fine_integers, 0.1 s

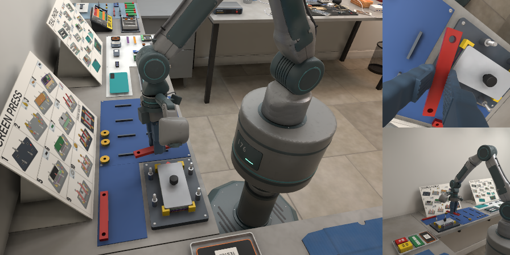R 513 -1 81, 1 16 -99, 3 99 16, 18. Base. Camera 754 540 657, -41 -65 -64, -87 49 6
51273,-97,8072,538,31246,2499,1846,0,0,0

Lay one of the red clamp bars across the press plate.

50627,4617,7848,3438,30885,2588,1071,-7,22,1
